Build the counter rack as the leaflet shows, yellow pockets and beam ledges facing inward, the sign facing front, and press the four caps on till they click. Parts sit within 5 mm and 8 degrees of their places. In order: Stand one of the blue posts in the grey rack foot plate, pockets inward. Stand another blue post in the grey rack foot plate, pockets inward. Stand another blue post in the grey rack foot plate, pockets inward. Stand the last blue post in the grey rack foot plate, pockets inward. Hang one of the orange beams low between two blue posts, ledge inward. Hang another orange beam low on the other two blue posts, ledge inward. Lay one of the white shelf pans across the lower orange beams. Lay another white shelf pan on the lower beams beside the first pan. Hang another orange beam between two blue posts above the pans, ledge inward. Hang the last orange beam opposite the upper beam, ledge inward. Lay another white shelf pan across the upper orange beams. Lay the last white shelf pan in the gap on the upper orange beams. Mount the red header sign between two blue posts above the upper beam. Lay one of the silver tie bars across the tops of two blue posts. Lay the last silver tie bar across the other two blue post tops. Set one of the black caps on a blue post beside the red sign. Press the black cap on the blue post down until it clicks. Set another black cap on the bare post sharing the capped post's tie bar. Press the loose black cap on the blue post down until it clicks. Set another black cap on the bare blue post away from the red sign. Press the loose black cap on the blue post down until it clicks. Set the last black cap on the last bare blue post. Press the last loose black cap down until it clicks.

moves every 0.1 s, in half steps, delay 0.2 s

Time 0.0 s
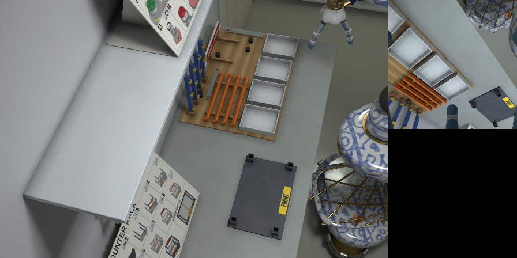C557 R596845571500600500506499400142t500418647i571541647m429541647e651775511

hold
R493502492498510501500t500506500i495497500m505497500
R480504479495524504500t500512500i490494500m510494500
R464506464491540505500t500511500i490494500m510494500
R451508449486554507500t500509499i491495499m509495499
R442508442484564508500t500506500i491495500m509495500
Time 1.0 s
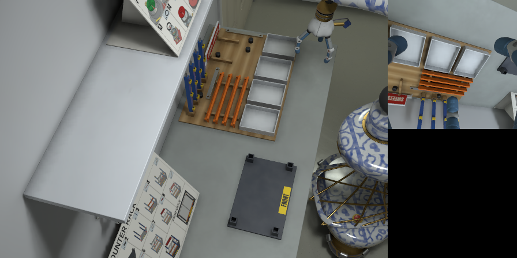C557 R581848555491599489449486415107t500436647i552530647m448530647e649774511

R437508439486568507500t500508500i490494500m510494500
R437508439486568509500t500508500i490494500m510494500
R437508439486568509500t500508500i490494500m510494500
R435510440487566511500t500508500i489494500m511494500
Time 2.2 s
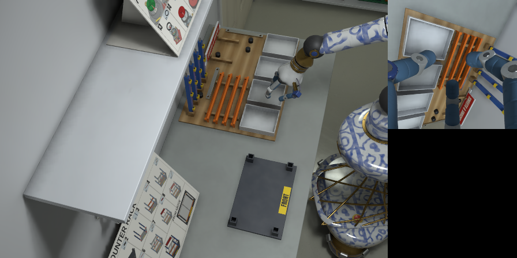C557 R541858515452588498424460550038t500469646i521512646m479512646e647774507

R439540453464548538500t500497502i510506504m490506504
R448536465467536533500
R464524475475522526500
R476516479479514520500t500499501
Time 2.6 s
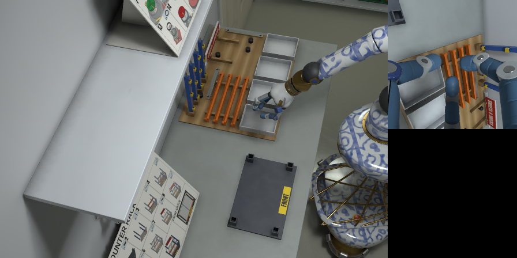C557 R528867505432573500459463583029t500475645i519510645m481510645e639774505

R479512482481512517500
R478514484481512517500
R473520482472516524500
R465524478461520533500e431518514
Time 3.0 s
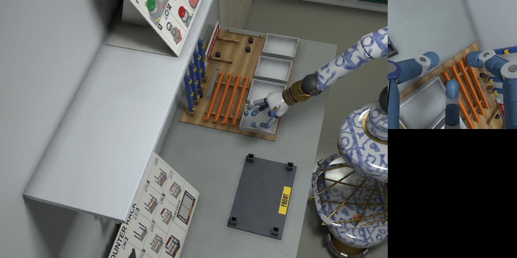C557 R522870501422563498475472592038t500473647i523513647m477513647e631775504

R468524481458518532500e426522517
R479516488467512526500
R491508493479506518500
hold
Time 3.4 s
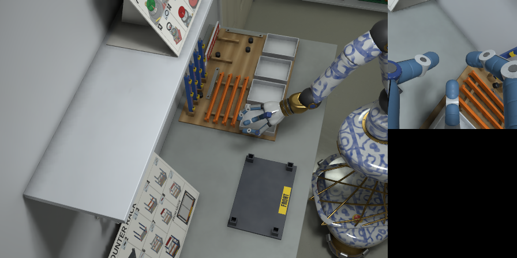C557 R515874497412547496490491599038t500473647i524513647m477513647e618779506

hold
R500500500
R500496500
R500484500e499484498
R500468500e497468499
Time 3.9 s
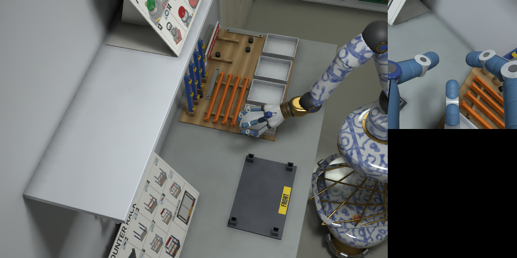C557 R514875496408539494493500600038t500473647i524513647m477513647e613780507

R500456500e502458499
R500448500e512454498
R500450500e508456499
R500460500e500460500
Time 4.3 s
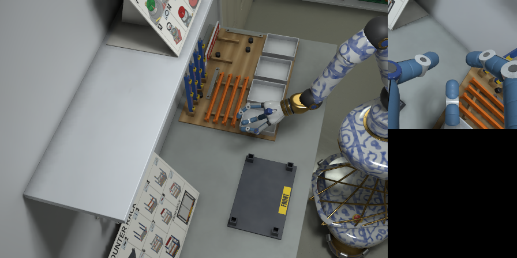C557 R514868496408539494493500600038t500473647i524513647m477513647e614774507

R500464500e496462501
R500460500e498460501
R501456502e500458500
R501458502e500458500
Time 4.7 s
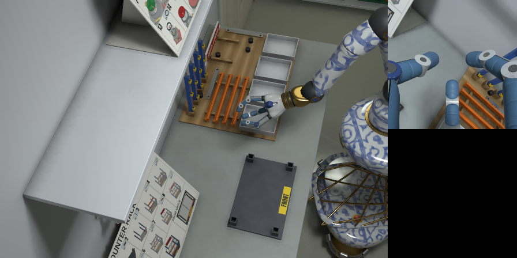C557 R514859496408539494493500600038t500473647i524513647m477513647e615765506

R500462500e496460501
R500470500e488464502
R500482500e487476500
hold
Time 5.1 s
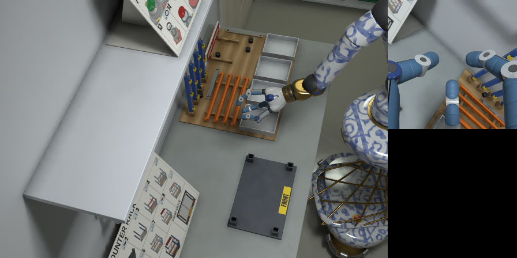C557 R514850496408539494493500600038t500473647i524513647m477513647e615756507

hold
hold
hold
hold
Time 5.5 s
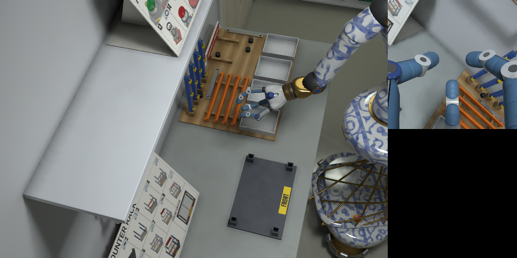C557 R514848496408539494493500600038t500473647i524513647m477513647e613753507

B502502495
B506506482
B512512465
B517517450
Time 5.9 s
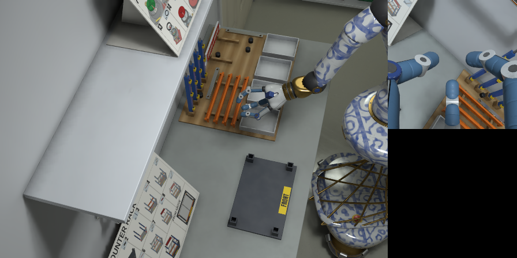C557 R514847497408539494494500600038t500473647i524513647m477513647e613753507

B521521440
B522523434
B522522434
B521520440
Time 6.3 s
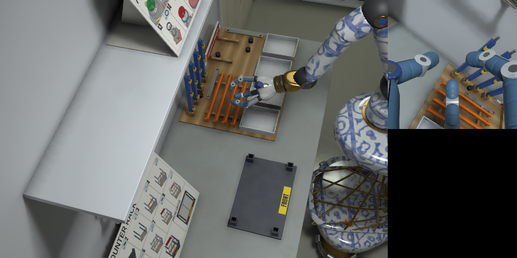C557 R507847510408539507508500600038t500473647i524513647m477513647e607753506

B518517450
B512513464
B506507481
R503498501
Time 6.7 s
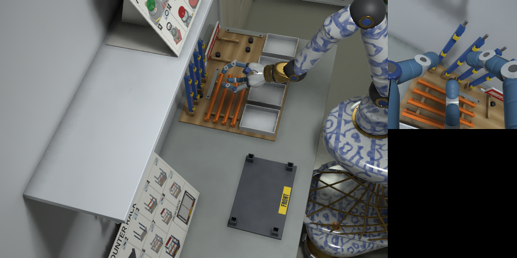C557 R502847529411539524526500597038t500473647i524513647m477513647e599753507

hold
hold
hold
R481512507
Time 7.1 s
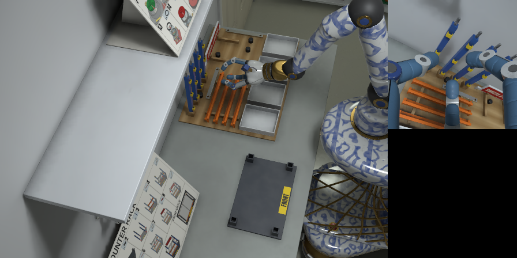C557 R501847532412539527529500596038t500473647i524513647m477513647e598753507

R458524514
R431538522499502498500
R418546526
R420544526
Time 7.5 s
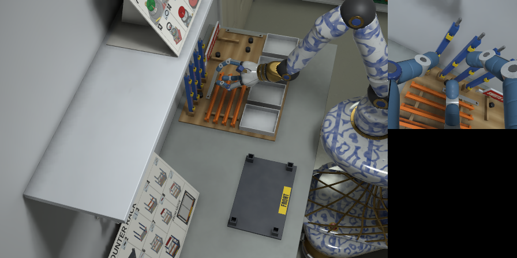C557 R495851534412539527529500596038t500473647i524513647m477513647e593755509

R431536522
R445526517
R457518515
R475510509
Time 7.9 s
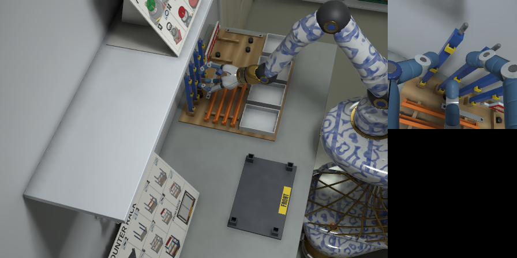C557 R479860539412540527530500596038t500473647i524513647m477513647e579766515

hold
hold
hold
R489502506
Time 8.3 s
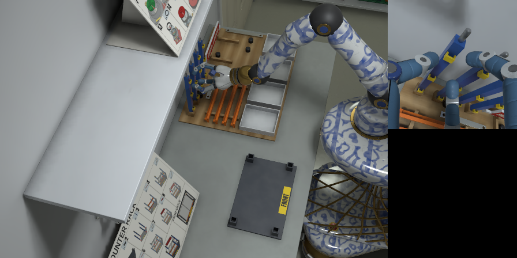C557 R474862541412540527530500596038t500473647i524513647m477513647e575769517

R478504510
R472508512
R474508509
R475508509
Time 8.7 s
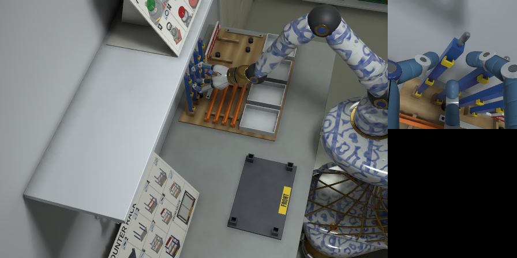C557 R471863542412540527530500596038t500473647i524513647m477513647e573771517

R479508507t500503500i498499500m502499500
R487506505t500505500i496498500m504498500
R494502502t500505500i496498500m504498500
Rt500505500i496497500m504498500
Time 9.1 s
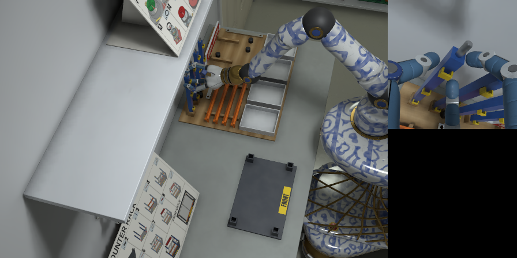C557 R466865544412540527530500596036t500475647i523513647m477513647e570774519

Rt500505500i496497500m504497500
Rt500505500i496497500m504497500
Rt500501500i499500500m505497500
Rt500505498i494497498m505497498
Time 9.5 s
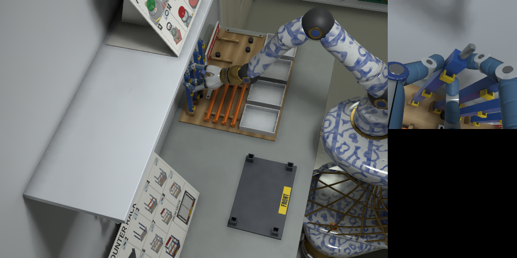C557 R466865544412540527530500596025t500481647i518510647m482510647e570775519

Rt500513494i485491492m514492492
Rt500521489i477485485m521487485
Rt500522487i478484484m520486485
R500496500t500524487i486484489m514486490
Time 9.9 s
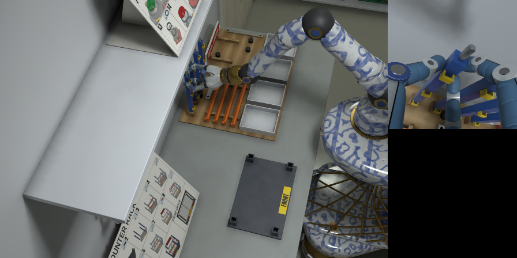C557 R466865544412540527530500596015t500482647i511510645m489509644e570775519

R500482500t500523488i490484491m511485491
R500466500500502500500t500522488m510484491
R503458501i491483490
R506456498
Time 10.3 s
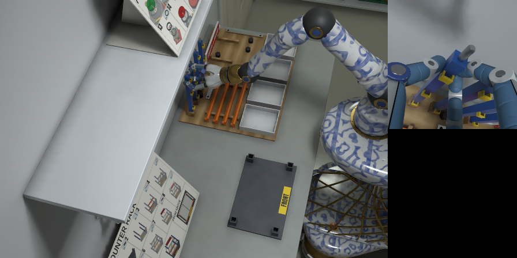C557 R466863544413540527530500595010t500482646i506509643m494508643e570774519

R521456493500498500500t500523487m508483491
R538460481501496497500i492483491
R550458461500486494500
R554460437499478492500t500524487i493482492m506483492
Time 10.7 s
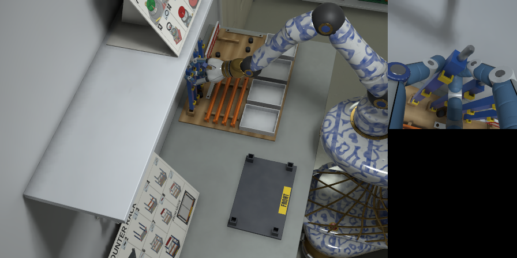C557 R469854543413540527529500596010t500482646i506508643m494508643e576768516

R554466418500474489500
R549474403500472487500
R544480396500472489500t500525486i495482492m505482493
R539484393499472492500
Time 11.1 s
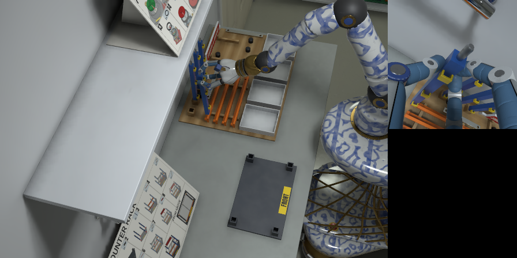C557 R480846528412546513514498599009t500482647i507507643m494508643e589759513

R536486390497472492500i496482492m504482493
R533486389497472492500
R535488388498470494500i497482492m503482493
R535490388499468496500
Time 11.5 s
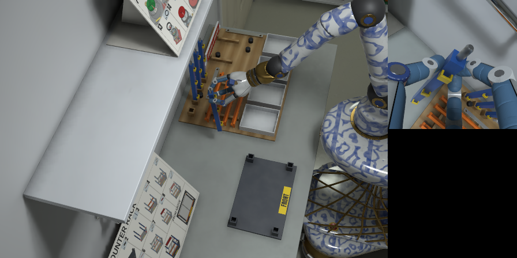C557 R489842504414551496494498600009t500481647i507507643m494507643e599753507

R533490389497464497500
R531490390497460497500
R531492390497458499500e502500506
R531494388496454501500t500526485i497482494m502482494e490504514
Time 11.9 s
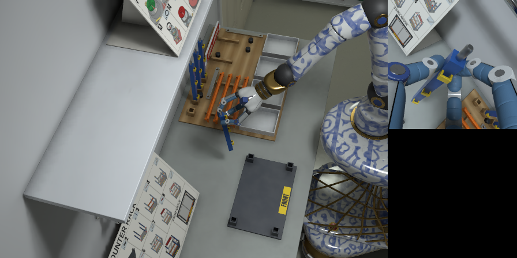C557 R496840480419553475470500596009t500481647i507507643m494507643e605750504

R528498386494450502500e476512529
R527500389492448503500
R525504390492444503500
R523508390491442505500
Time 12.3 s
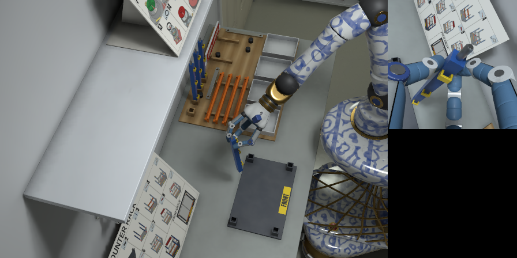C557 R503839455432552449440501580010t500481647i507507644m493507643e604751506

R520518392490440508500
R514528394490442508500
R502544415489448506500t500527484
R494558439491458505500
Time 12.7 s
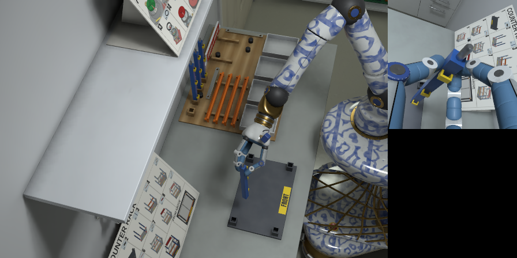C557 R509842431457546422413501549010t500481647i507507644m493507643e589760518

R489556468495476504500
R489544491498490501500
R494524500
hold
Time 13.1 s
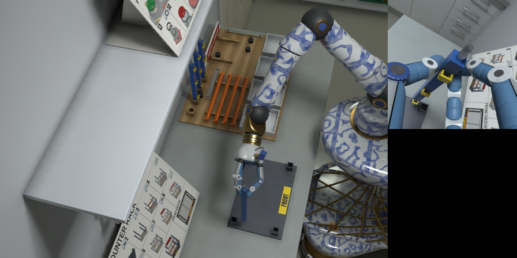C557 R508853420477540412403500526010t500481647i507507644m493507643e570775519

hold
hold
R501498502
hold
hold
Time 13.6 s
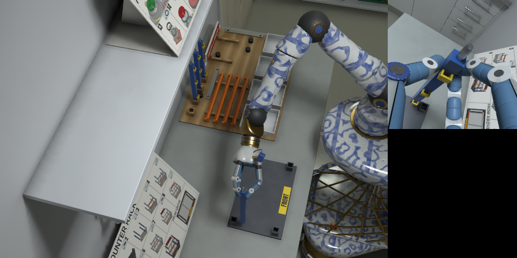C557 R507855420477540411403501525010t500481647i507507644m493507643e567778519

R501496502
hold
hold
hold
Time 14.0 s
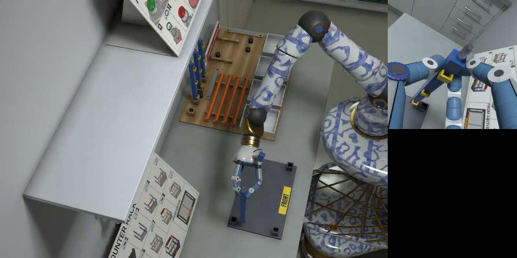C557 R507854420477540411403501525010t500481647i507507644m493507643e567778519

R485502505
R467504509
R462504511
R466502512
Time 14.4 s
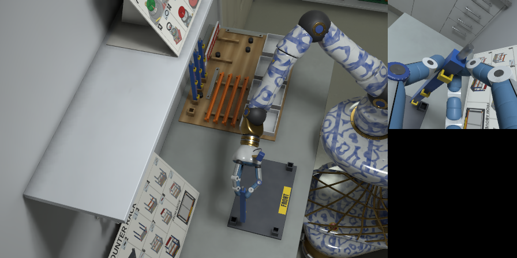C557 R506854421477540411403500525010t500481647i507507644m493507643e567778519

R479500507
R492500503
hold
hold
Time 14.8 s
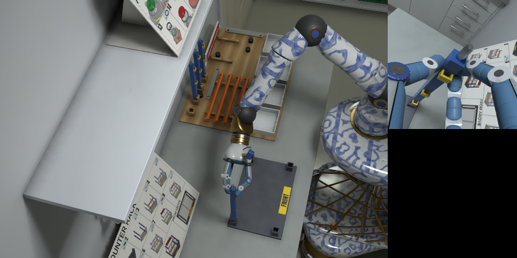C557 R499855423478540411403501525010t500481647i507507644m493507643e565780517

hold
hold
R500500500498498501500
R499500498
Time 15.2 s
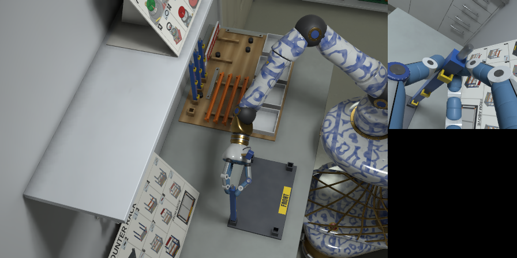C557 R499855423477540411403501525010t500481647i507507644m493507643e565780517

R499498498500500500500
R502498499
hold
hold
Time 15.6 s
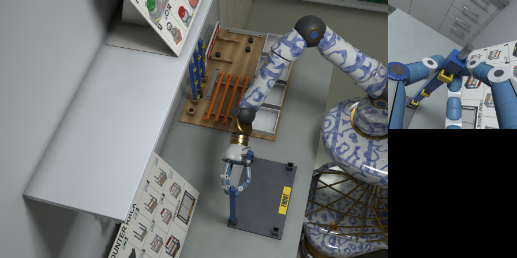C557 R499855422478540411403500524010t500481647i507507644m493507643e564780517

R501502504
R502504506
R501506504
R501508502
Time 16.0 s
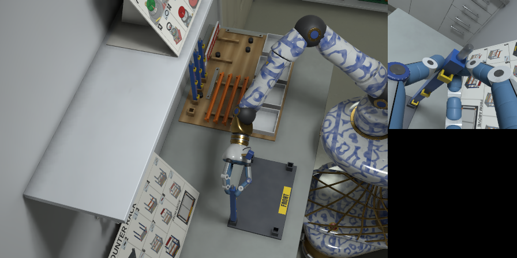C557 R499856423478540411403500524010t500481647i507507644m493507643e564780517

R500510500
R500510500
R500510500e494512508
R500510500
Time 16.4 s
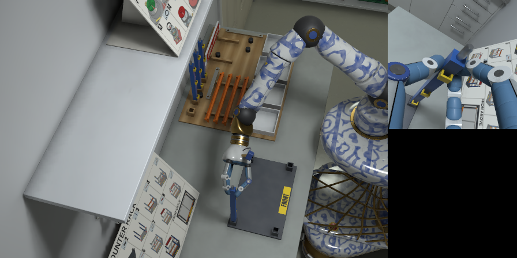C557 R499858423478540411403500524010t500481647i507507644m493507643e564781517

R501510502
R501510502
R500510500
R500510500
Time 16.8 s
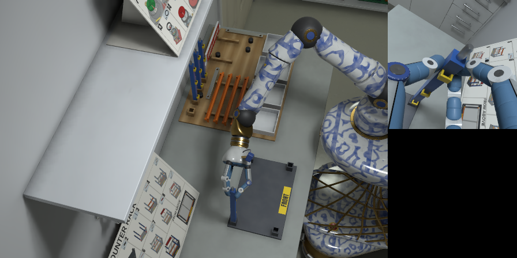C557 R499860423478540411403500524010t500481647i507507644m493507643e562784519

R500508500
R501508502
R503510501
R502510499
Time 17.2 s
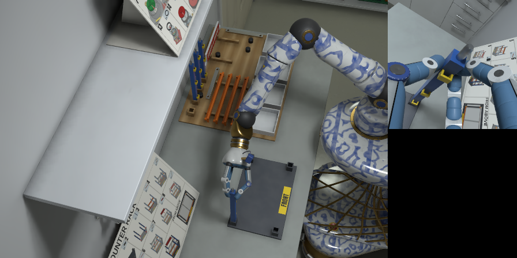C557 R499862423478540411403500524010t500481647i507507644m493507643e561785519

R500510500
R500510500
R500498500
hold
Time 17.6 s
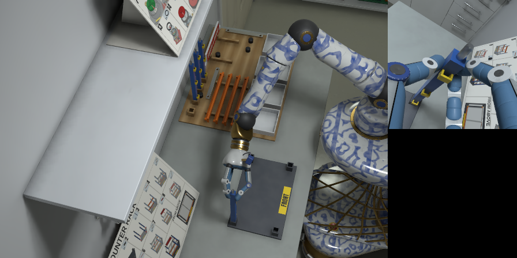C557 R499864423478540411403501524009t500481647i507507644m494507643e560787519

R500500500
hold
hold
hold
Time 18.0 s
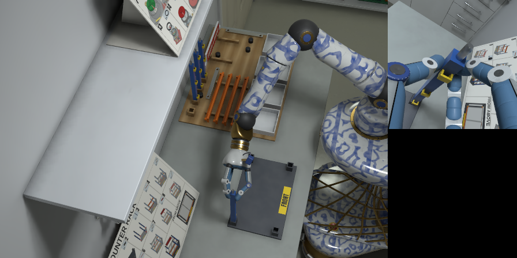C557 R499864423478540411403501524010t500481647i507507644m494507643e560787519

Rt500526484i496484493m502485494
Rt500513494i497495498m502495498
Rt500499500i500500501m500500501
Ri501500500m499500500
Rt500498500i502500500m498500500
Rt500499499i502500499m498500499
Rt500498500i504501500m497501500
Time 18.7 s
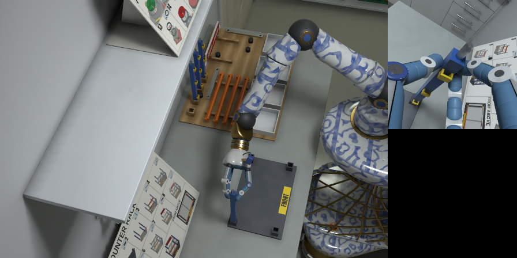C557 R499864423478540411403501524013t500479647i508508644m493508644e560787519

Rt500495499i511504501m490504501
Ri511504502m489504502
Rt500498500m490503503
Rt500501500i505501501
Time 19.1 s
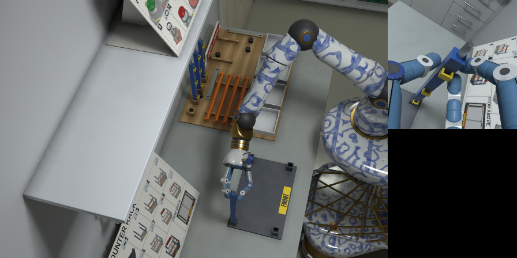C557 R499864423478540411403501524024t500475647i515510645m487510644e560787519

R502494512m497501501
R507484527i502500501
R511462537m499500500
R509438537t500499500i501501500m498501500
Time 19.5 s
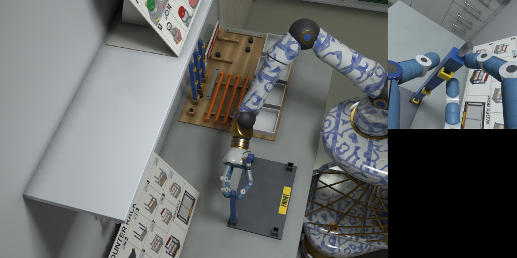C557 R499864425478540411403500524033t500474646i521512646m479512646e561786520

R508430546504508499500i502501500m498501500
R509434563507524495500m498501500e576428505
R507448582508536493500t500499500e587430508
R504466598510542492500e587436501
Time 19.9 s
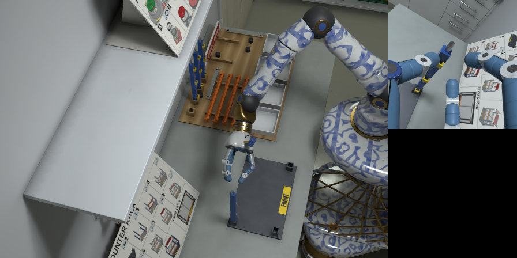C557 R501851435473542413404501530036t500474646i523513646m478513646e570775520

R501482608510546492500
R498494611509544495500
R499500613507542495500
R497504613505542496500
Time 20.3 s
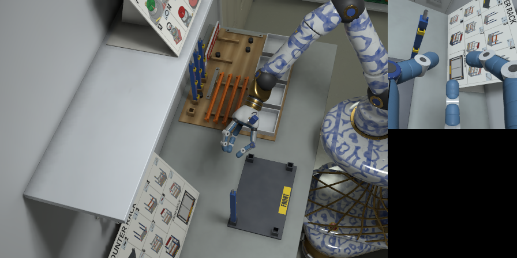C557 R501845457450550429419502559038t500473646i524513646m477514647e589761521

R496506611506542498500
R496508609504542501500
R496510611504542501500
R496510611503540501500
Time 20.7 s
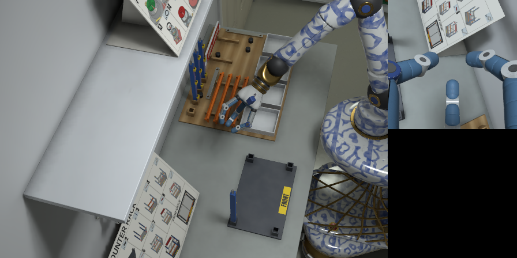C557 R500846482432553450441501581038t500473646i524513646m477514647e600755519

R494510610501540504500
R492512611501542504500
R492512611502542506500
R489512610503544508500
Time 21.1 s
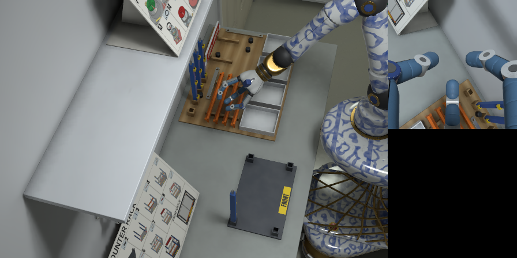C557 R499848507419552473468499595038t500473646i524513646m477514647e603754519

R485516609501544508500
R480518607500544511500
R470522603500544513500
R462526598502544512500
